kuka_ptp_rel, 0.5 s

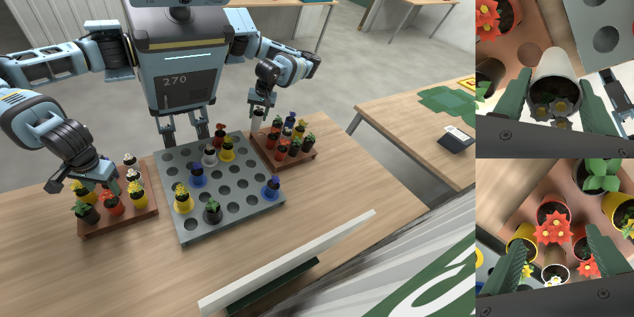R joints 124 66 -105 105 -86 85 -107, 470 -375 131, 0 0 -100, -56 -83 0, 66. L joints 88 62 -65 142 87 -101 43, 317 244 125, 0 0 -100, -57 -82 0, 50. Torso joints 446. Base. Camera 923 -218 708, -55 35 -76, 44 89 10

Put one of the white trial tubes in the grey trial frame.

R: PTP_REL {A1 0.23, A2 0.00, A3 0.10, A4 0.19, A5 0.04, A6 0.19, A7 0.19}
L: PTP_REL {A1 3.95, A2 -15.91, A3 -9.50, A4 -0.13, A5 -3.92, A6 -0.04, A7 15.98}
L: GRIP(45.8)
SET_torso({t1 -0.8})
